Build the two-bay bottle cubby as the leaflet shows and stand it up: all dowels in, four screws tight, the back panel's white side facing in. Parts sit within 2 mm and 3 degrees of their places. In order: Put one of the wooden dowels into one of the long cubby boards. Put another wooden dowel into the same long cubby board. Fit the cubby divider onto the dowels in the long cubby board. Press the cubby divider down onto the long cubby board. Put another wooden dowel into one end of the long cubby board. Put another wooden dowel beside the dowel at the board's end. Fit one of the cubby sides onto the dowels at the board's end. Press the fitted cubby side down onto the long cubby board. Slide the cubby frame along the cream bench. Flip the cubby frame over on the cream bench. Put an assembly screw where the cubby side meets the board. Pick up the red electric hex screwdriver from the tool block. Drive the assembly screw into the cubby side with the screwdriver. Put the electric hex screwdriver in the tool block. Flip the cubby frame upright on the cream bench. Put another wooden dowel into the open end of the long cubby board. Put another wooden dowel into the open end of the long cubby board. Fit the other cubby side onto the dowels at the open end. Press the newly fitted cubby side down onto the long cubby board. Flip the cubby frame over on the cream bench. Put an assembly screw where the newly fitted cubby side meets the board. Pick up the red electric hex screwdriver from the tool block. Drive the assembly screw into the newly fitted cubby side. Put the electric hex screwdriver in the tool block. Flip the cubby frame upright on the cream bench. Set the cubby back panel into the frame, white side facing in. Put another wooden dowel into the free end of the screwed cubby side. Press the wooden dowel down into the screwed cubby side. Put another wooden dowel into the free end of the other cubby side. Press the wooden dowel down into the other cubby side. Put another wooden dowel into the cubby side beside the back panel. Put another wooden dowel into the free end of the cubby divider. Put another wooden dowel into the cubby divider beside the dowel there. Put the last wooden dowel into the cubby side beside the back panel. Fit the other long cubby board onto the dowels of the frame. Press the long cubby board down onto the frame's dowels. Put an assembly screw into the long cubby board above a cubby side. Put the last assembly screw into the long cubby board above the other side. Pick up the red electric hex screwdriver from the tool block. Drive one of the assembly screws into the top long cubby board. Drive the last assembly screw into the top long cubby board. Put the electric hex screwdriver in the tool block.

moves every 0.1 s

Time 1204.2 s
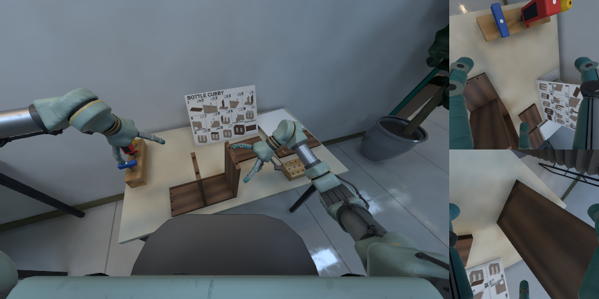C549 R522636348432571480432429480142t500399634i587550634m412551634e589611296 L421598352493588548452455576142t500589643i577456643m423456643e367540284 E500549

L503481520515509510500
L502487513510506507500
L501492507
hold
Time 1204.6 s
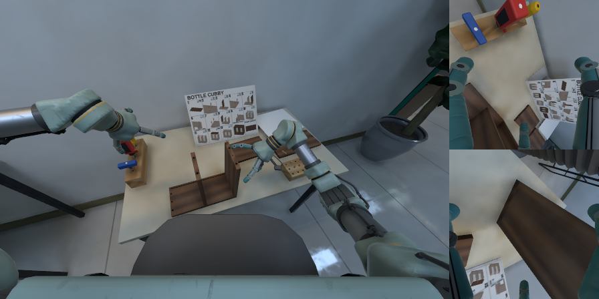C549 R522636348432571480432429480142t500399634i587550634m412551634e589611296 L421594358490580559463442572142t500589643i577456643m423456643e368540285 E500549

hold
L501498499501500500500
hold
hold
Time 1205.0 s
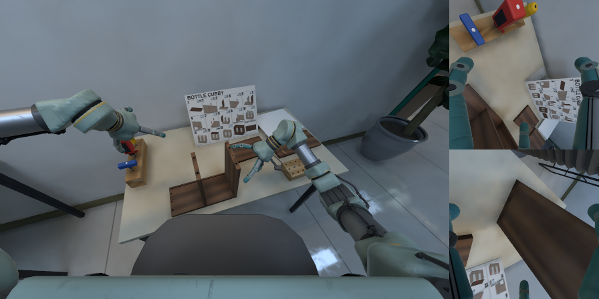C549 R522636348432571480432429480142t500399634i587550634m412551634e589611296 L421593358490579560463441572142t500589643i577456643m423456643e368540285 E500549

hold
Le500508502
Le499516502
Le500522503
Le501526504
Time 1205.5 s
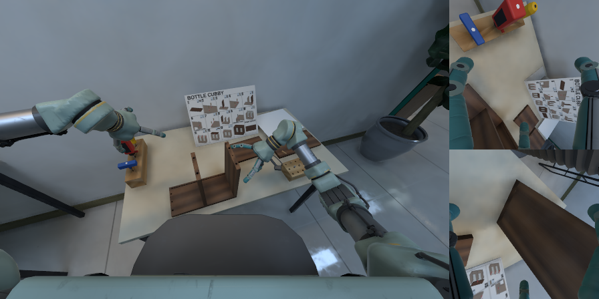C549 R522636348432571480432429480142t500399634i587550634m412551634e589611296 L421593358490579560463441572142t500589643i577456643m423456643e368543285 E500549

Le501527504
Re499499501 Le501527503
Le502526503
Le502527503
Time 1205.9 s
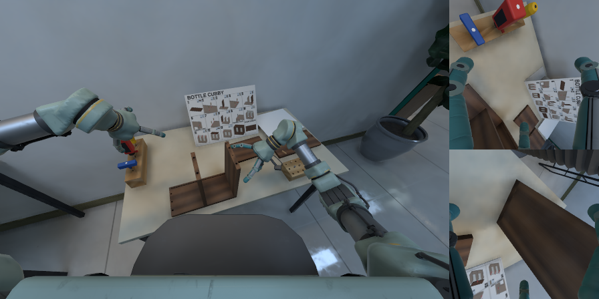C549 R522636348432571480432429480142t500399634i587550634m412551634e589611296 L421593358490579560463441572142t500589643i577456643m423456643e368551285 E500549

Le504528504
Le506529505
Le505527504
Le506527504
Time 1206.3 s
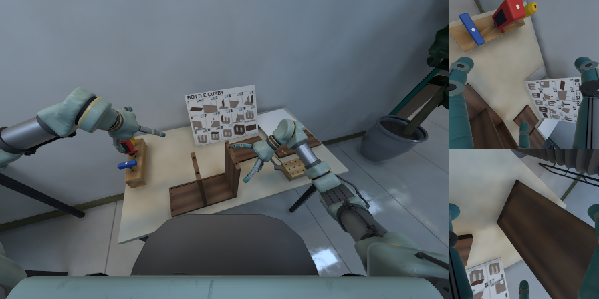C549 R522635348432571480432429480142t500399634i587550634m412551634e589611296 L421593358490579560463441572142t500589643i577456643m423456643e369559286 E500549

hold
hold
hold
hold
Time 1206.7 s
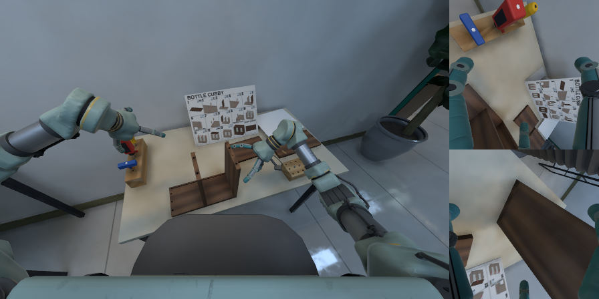C549 R522636348432571480432429480142t500399634i587550634m412551634e589611296 L421593358490579560463441572142t500589643i577456643m423456643e370564287 E500549

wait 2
Rt500502502i499499502m503498502
Rt500508506i494496505m508495506
Rt500514510i488493510m513492510
Rt500516511i486492511m514492511
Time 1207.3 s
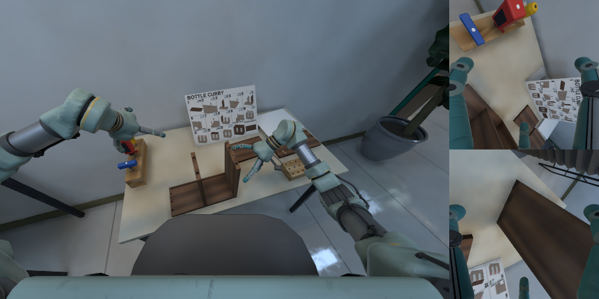C549 R522636348432571480432429480142t500406639i582547639m418547639e589611296 L421593358490579560463441572142t500589643i577456643m423456643e370564287 E500549

hold
Rt500506503i493496504
Rm503498502
hold
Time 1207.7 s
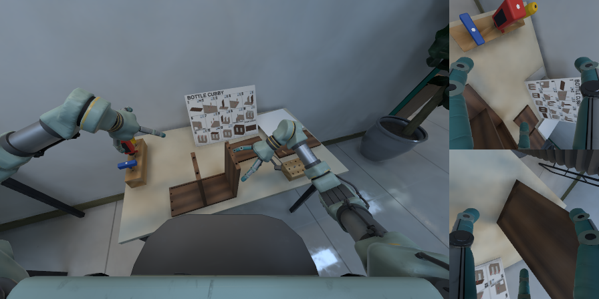C549 R522636348432571480432429480142t500418647i571541647m428541646e589611296 L421593358490579560463441572142t500589643i577456643m423456643e370564287 E500549

R502498499t500503500i497498500m504498500
R508492502501500498500t500512500i490494500m511494500
R517485504502500495500i490494500
R526481507503500493500t500510500i490494500m509495500
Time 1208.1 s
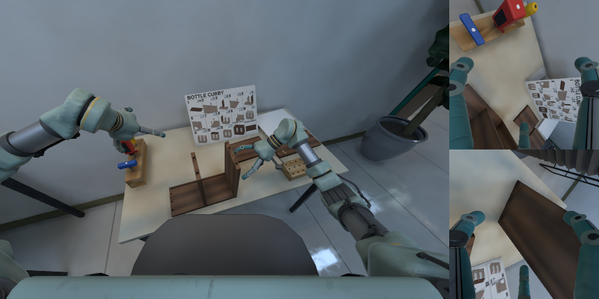C549 R524634348433572481431431479128t500428647i562536647m438536647e591609297 L421593358490579560463441572142t500589643i577456643m423456643e370564287 E500549

R531482508503499491500t500507500i491495500m509495500
R535487510503499490500t500506500i490494500m510494500
R537491511504499489500t500505500i490494500m509494500
R539497511504499488500t500506500i490494500m509494500
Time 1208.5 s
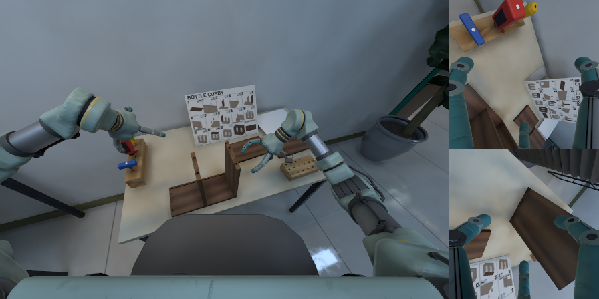C549 R534630352441579483425439476105t500436647i551529647m448530647e597602299 L421593358490579560463441572142t500589643i577456643m423456643e370564287 E500549

R539501511504500488500t500507500i490494500m510494500
R538505511504499488500t500508500i490494500m510495500
R538506511504500488500t500508500i490494496m510495497e510486503
R537509511504499488500t500509500i490494492m510494493
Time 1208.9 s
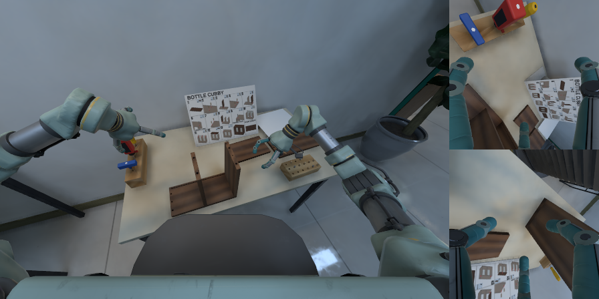C549 R547632355452587486417450473082t500445647i539522646m460523646e602596300 L421593358490579560463441572142t500589643i577456643m423456643e370564287 E500549

R537510510504499488500t500509499i489494487m510494489
R537512511504499488500t500509498i490494489m511494488
R538513511504499488500t500512492i491495493m510494492e511484502
R537514511504499488500t500512490i491495498m510495497e509485502
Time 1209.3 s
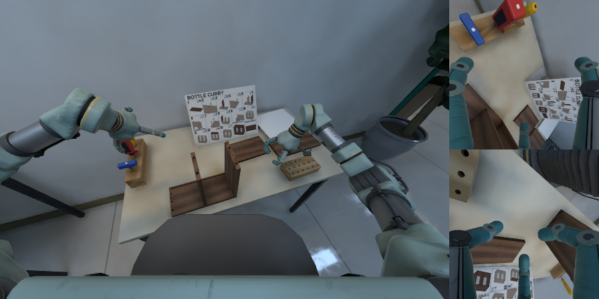C549 R559636359464593489412462471053t500458644i526515633m473515634e605592300 L421593358490579560463441572142t500589643i577456643m423456643e370564287 E500549

R537515510504500488500t500513488i490494499m509495499
R537515511504500488500t500510493i495498500m505497500
R536516510504499488500t500508497i495497500m505497500e505489502
R535516510504499488500t500506499m504498500e504489503
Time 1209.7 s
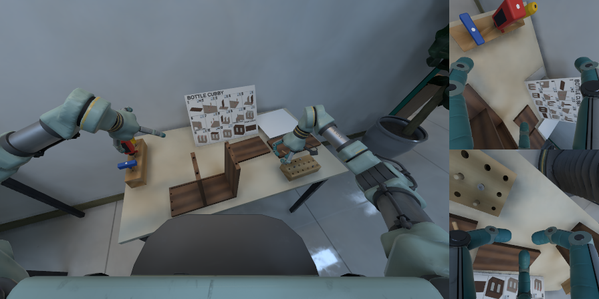C549 R570641363476597493408475469031t500472633i518511633m481511633e608589300 L421593358490579560463441572142t500589643i577456643m423456643e369564287 E500549

R534516510504499488500t500505500
R533517509504500488500t500505500e502492503
R532517509505499488500t500502499m501499499e501494503
R531517509505499488500t500503498i497498498m503498498e500495503
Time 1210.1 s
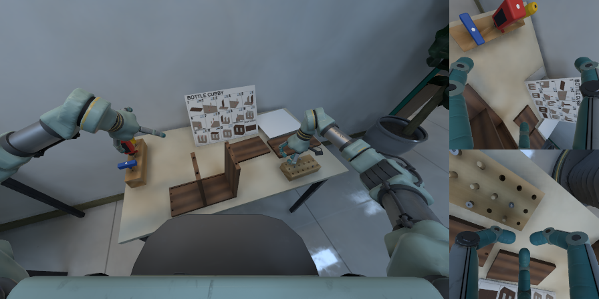C549 R581647366489599496406488468023t500478633i516509633m484509633e610586301 L421593358490579560463441572142t500589643i577456643m423456643e369564287 E500549

R527516507504499488500t500503500i499500500m500499500e498497504
R519511505503500491500t500501500i498499499m501499499e497498504
R511506502t500502500i498499499m502499499
Rt500502500i501501500m499501500
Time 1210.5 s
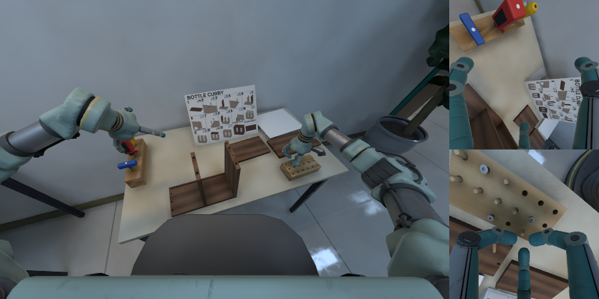C549 R588651368499600500406499467019t500480632i514508632m486508632e610585301 L421593358490579560463441572142t500589643i577456643m423456643e369564287 E500549

Ri502501501m499501501
R500499499
hold
R499499499
R499505499
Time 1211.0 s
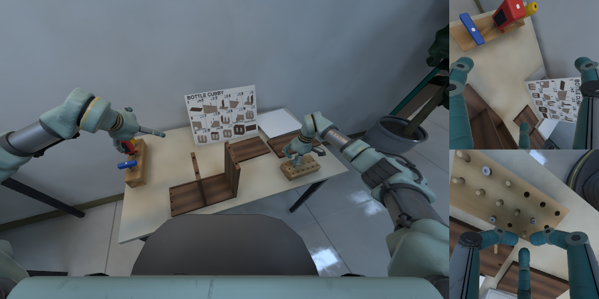C549 R589651369500600500406500467020t500482632i515509633m485509632e610585301 L421593358490579560463441572142t500589643i577456643m423456643e369564287 E500549

R498513499
R498519499
R499520499
R500515499
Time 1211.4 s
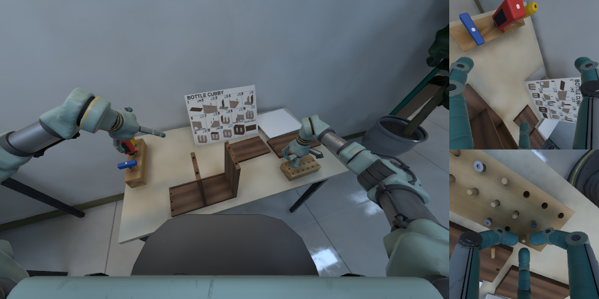C549 R588656369500600500406500467020t500482632i516509633m485509632e608587301 L421593358490579560463441572142t500589643i577456643m423456643e369564287 E500549

hold
hold
R500500499
R500499499
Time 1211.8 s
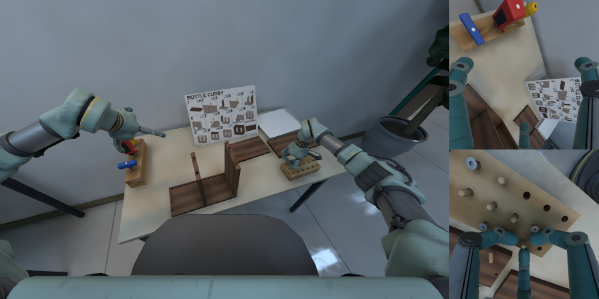C549 R588659369500600500406500467020t500482632i516509633m485509632e607589301 L421593358490579560463441572142t500589643i577456643m423456643e369564287 E500549

Rt500505500i496497500m504498500
L500499499
Ri496498500m504498500
Rt500504500i495498500m504497500
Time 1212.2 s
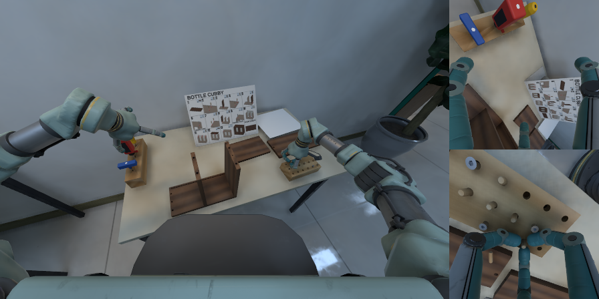C549 R588659369500600500406500467011t500486632i512507633m488507632e607589301 L421593358490579560463441572142t500589643i577456643m423456643e369564287 E500549

Rt500504500i496498500m504497500
Rt500504500i496498500m504497500
Rt500499500i498499500m502499500
Rt500507495i490494492m510494492
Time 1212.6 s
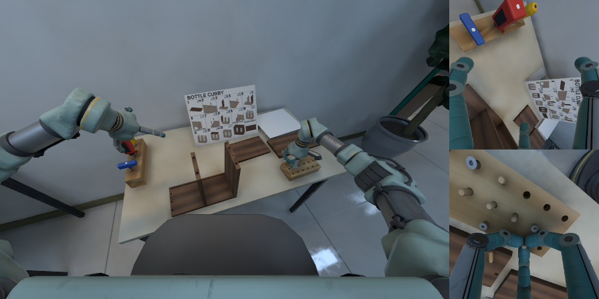C549 R588659369500600500406500467005t500489633i509505633m491505633e607589301 L421593358490579560463441572142t500589643i577456643m423456643e370564287 E500549

Rt500515488i480488480m520489480
Rt500522481i474485469m526485469
R500495499m525486471
R500487499t500520482
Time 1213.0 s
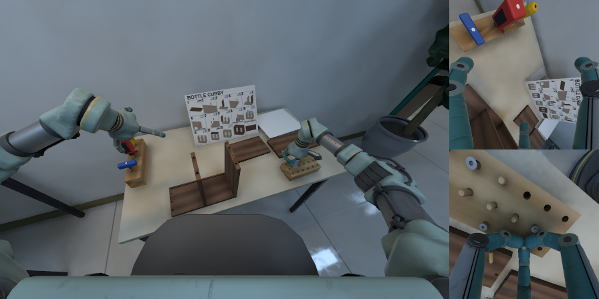C549 R588659369500600500406500467002t500491631i508505632m492505632e607589301 L421593358490579560463441572142t500589643i577456643m423456643e369564286 E500549

R500475499
R500464499
R499454499
R500446499
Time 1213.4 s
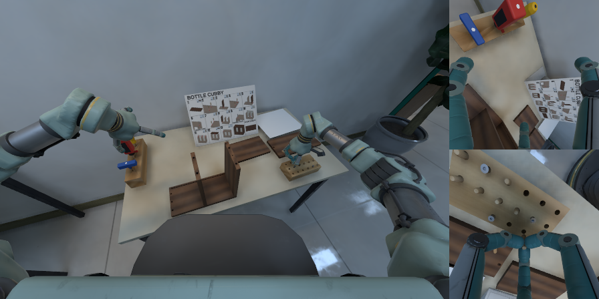C549 R588650369500600500406500467002t500491631i508505632m492505632e610584301 L421593358490579560463441572142t500589643i577456643m423456643e369564286 E500549

R500444499
R500450499
R500462498
hold
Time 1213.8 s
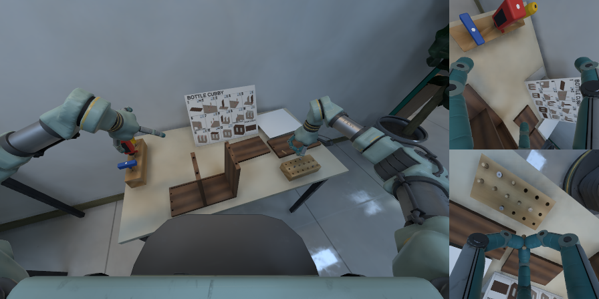C549 R588634369500600500406500467002t500491631i508505632m492505632e613575302 L421593358490579560463441572142t500589643i577456643m423456643e369564287 E500549

hold
R500496499
hold
hold
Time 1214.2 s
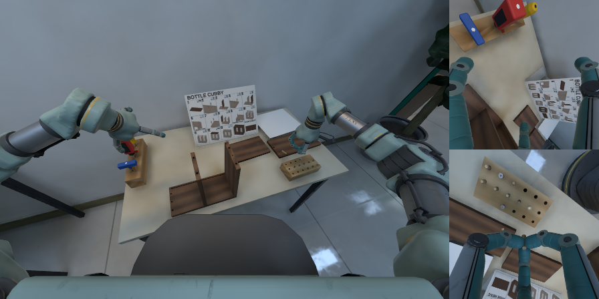C549 R588632369500600500406500467002t500491631i508505632m492505632e614574302 L421593358490579560463441572142t500589643i577456643m423456643e369564286 E500549

hold
B500501503
B499504515
B498509533
B496514550
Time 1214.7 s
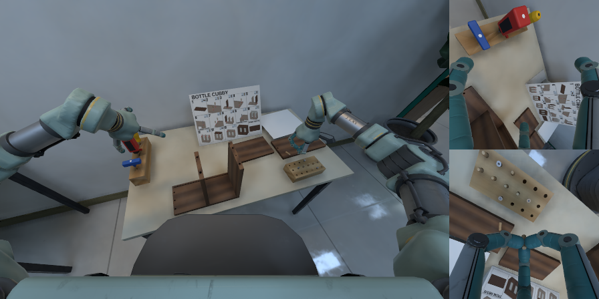C549 R588632369499600500406499467002t500491631i508505632m492505632e612574302 L421593358490579560463441572142t500589643i577456643m423456643e368564286 E500549

R496496498500499499500 B495518561
B495520567
B495519565
B495516557
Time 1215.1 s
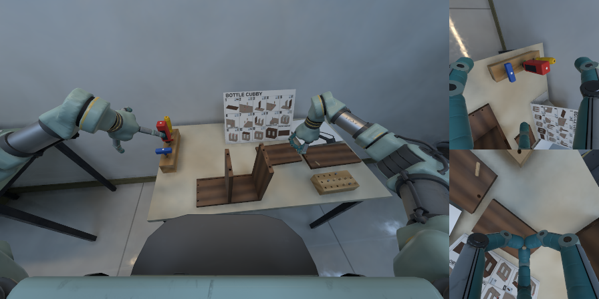C549 R588631368500600500406500466002t500491631i508505632m492505632e615574302 L421593358491579560463441572142t500589643i577456643m423456643e370564286 E500549

B496512544
B498507527
hold
hold
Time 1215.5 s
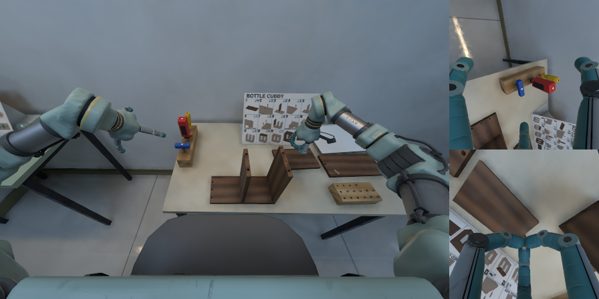C549 R589631369501600500406500466002t500491631i508505632m492505632e615574303 L422593359491579560463441572142t500589643i577456643m423456643e371564287 E500549

hold
hold
hold
hold
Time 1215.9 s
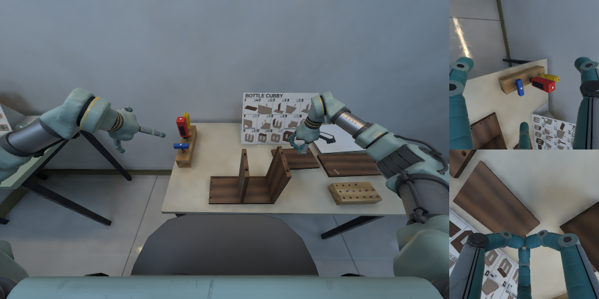C549 R588632369500600500406500466002t500491631i508505632m492505632e613574302 L421593358490579560463441572142t500589643i577456643m423456643e369564286 E500549

hold
hold
hold
R499485499500499500500
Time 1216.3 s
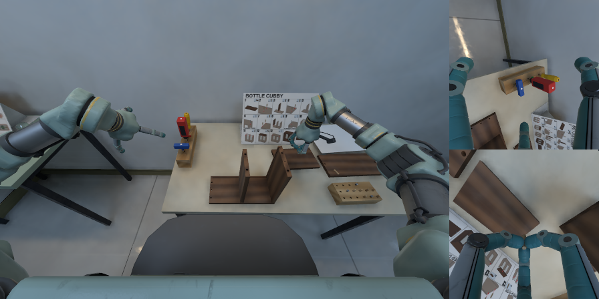C549 R588632369500600500406500466002t500491631i508505632m492505632e614574303 L421593358490579560463441572142t500589643i577456643m423456643e369564286 E500549

R496470498500498500500
R493455497500497500500
R490448496500496500500
R486447495500494500500
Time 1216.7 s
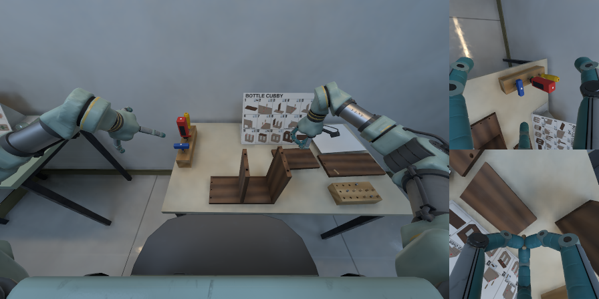C549 R587621368500600500407500464002t500491631i508505632m492505632e615568303 L421593358490579560463441572142t500589643i577456643m423456643e369564286 E500549

R483449495500492500500
R480453494500490500500
R478457493500489500500
R475461493500488500500
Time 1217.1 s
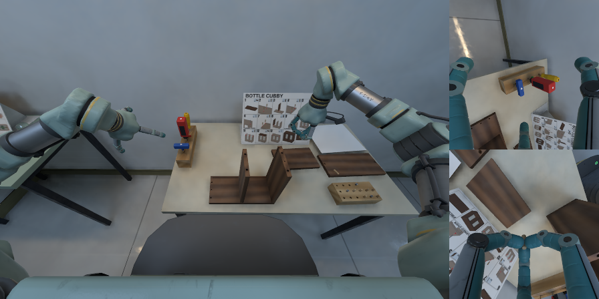C549 R581606367500600500411501455002t500491631i508505632m492505632e614559305 L421593358490579560463441572142t500589643i577456643m423456643e369564286 E500549

R473463492499487500500
R469465491499485500500
R466466490499483500500
R462468490500481501500
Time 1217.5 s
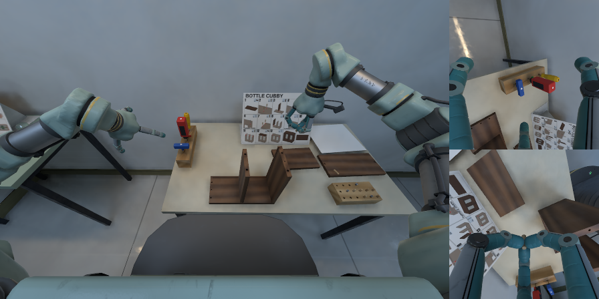C549 R572595365501600500419500442002t500491631i508505632m492505632e611551308 L421593358490579560463441572142t500589643i577456643m423456643e369564286 E500549

R459471489500480501500
R458475489500480501500
R457479488500480500500
R458483488500479500500
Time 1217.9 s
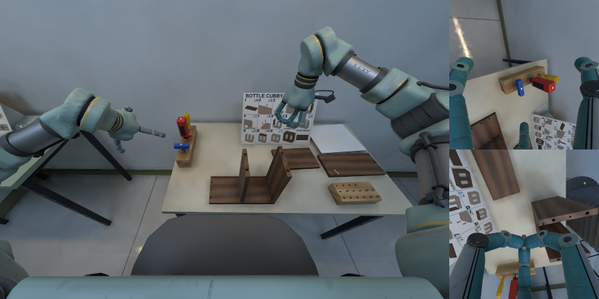C549 R559587362500600500433500426002t500491631i508505632m492505632e606546312 L421593358490579560463441572142t500589643i577456643m423456643e370564287 E500549

R458486488500479500500
R457489488500479500500e472495516
R455492488500478500500
R454496488500478501500
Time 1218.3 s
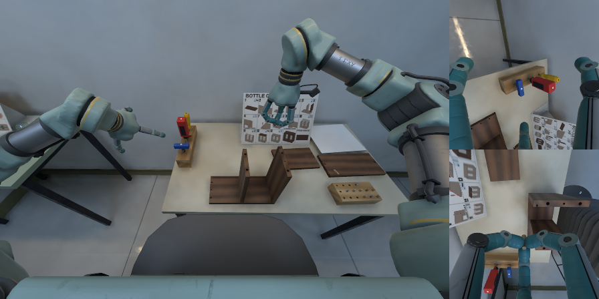C549 R545584359501600500452500412002t500491631i508505632m492505632e599543317 L421593358490579560463441572142t500589643i577456643m423456643e370564287 E500549

R452500488500477501500
R452504487500477501500
R453508487500477500500
R455511487500478500500
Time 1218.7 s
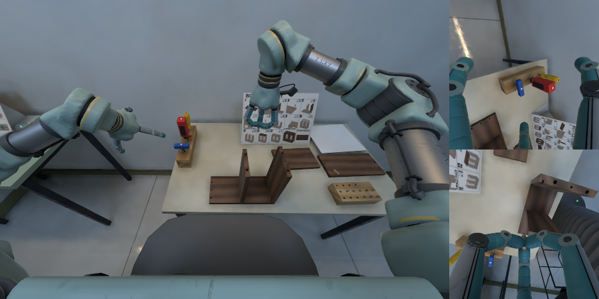C549 R530585355500600500475500403002t500491631i508505632m492505632e589543321 L421593358490579560463441572142t500589643i577456643m423456643e370564286 E500549

R458514488500479500500
R460517489500480501500
R461521489500480501500
R461526489500480501500
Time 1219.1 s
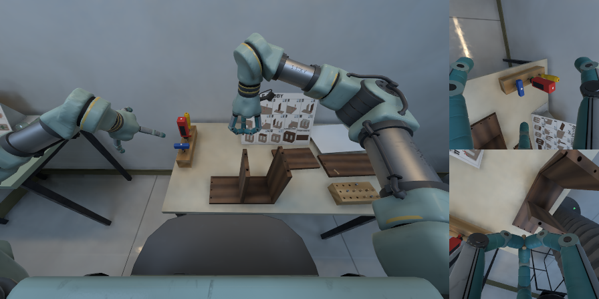C549 R517590352500600500498500400002t500491631i508505632m492505632e580546325 L421593358490579560463441572142t500589643i577456643m423456643e370564286 E500549

R461530489500480501500
R463533489500482500500
R466534490501484500500e469527505
R470536491501485500500e474527503
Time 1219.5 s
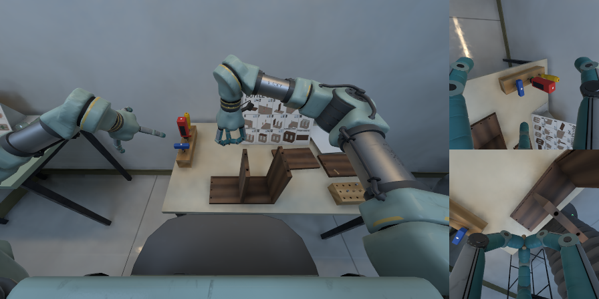C549 R505600350500600500518499402002t500491631i508505632m492505632e570552327 L421593358490579560463441572142t500589643i577456643m423456643e370564286 E500549

R473537492501486501500e475527502
R475542493500487501500e478529500
R476546493500488501500e477531499
R478547493500489500500e479533497
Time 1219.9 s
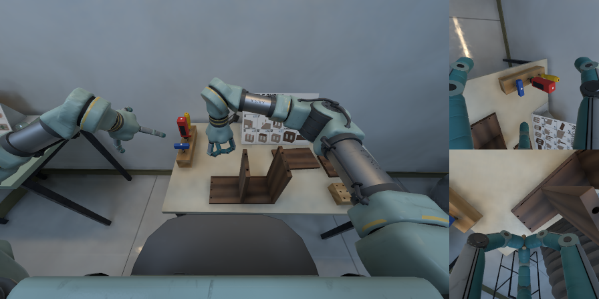C549 R496613348500600500532500405002t500491631i508505632m492505632e563560327 L421593358490579560463441572142t500589643i577456643m423456643e370564287 E500549

R481546494500491500500
R484547494501492500500
R486550495500493500500
R489553495501493501500
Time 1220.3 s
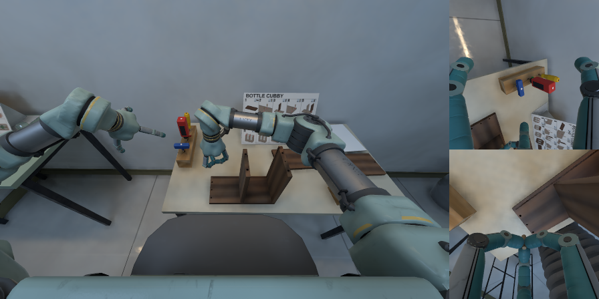C549 R490628346500600500541500409002t500491631i508505632m492505632e558570326 L422593358490579560463441572142t500589643i577456643m423456643e370564287 E500549

R491554496500494501500
R492559496
R494563497501497500500
R495559497501497500500
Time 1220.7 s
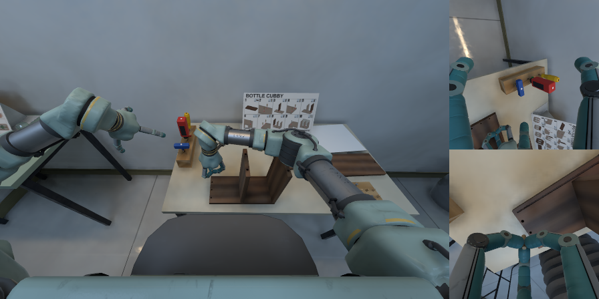C549 R487647346500600499546499411002t500491631i508505632m492505632e554581323 L422593358490579560463441572142t500589643i577456643m423456643e370564287 E500549

R497549497e487524490
R499531498
hold
hold
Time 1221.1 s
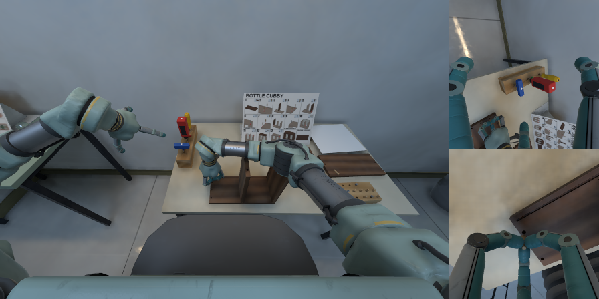C549 R486660345500600500548500412002t500491631i508505632m492505632e551587320 L422593358490579560463441572142t500589643i577456643m423456643e370564287 E500549

hold
hold
R501503499i475483470m525484471
R501506499
R500508498
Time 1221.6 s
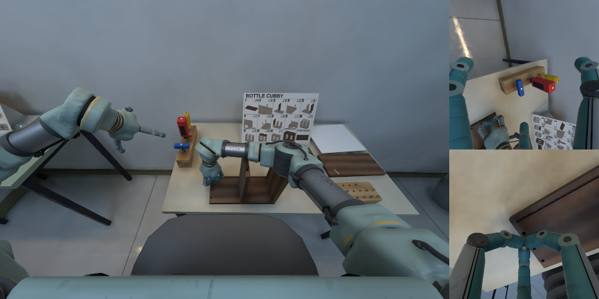C549 R486661345500600500548500412002t500491631i508505632m492505632e551588320 L422593358490579560463441572142t500589643i577456643m423456643e370564287 E500549

R500507498
R501505499
R502503500
R502502500
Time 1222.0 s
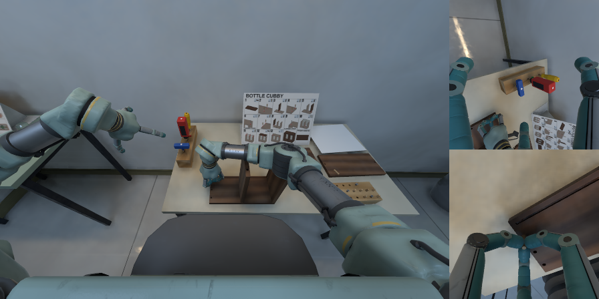C549 R486663345500600500548500412002t500491632i508505632m492505632e550589320 L422593358490579560463441572142t500589643i577456643m423456643e370564287 E500549

R501502499
R501506499
R501511499
R501514499
